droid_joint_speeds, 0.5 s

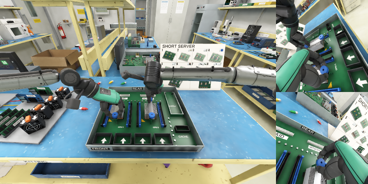R joints 109 30 -102 103 59 -81 93, 554 -57 80, 1 0 -100, 96 -26 0, 15, tips 13 31 124, 25 60 125, 5 62 125, -10 43 56, -22 41 51. L joints 116 59 -112 115 112 -45 -28, 453 103 80, 1 -1 -100, -27 96 -2, 15, tips 17 -31 124, 25 -63 125, 5 -60 125, -10 -43 56, -22 -42 51. Torso joints 219. Base. Camera 159 1 431, 79 0 -62, 0 -100 0

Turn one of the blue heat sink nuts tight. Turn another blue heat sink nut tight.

[0.01, -0.07, -0.02, -0.06, 0.04, -0.11, 0.19, 1.00, 0.000, 0.000, 0.000, 0.000, 0.000, 0.000, 0.000, 0.000, 0.000, 0.000, 0.000, 0.000, 0.000, 0.000, 0.000, -0.07, -0.05, 0.06, -0.10, 0.15, -0.11, -0.31, 1.00, 0.000, 0.000, 0.000, 0.001, -0.002, 0.001, 0.000, 0.000, 0.000, 0.000, 0.000, 0.000, 0.000, 0.000, 0.000, 0.002, 0.000, 0.000, 0.000]
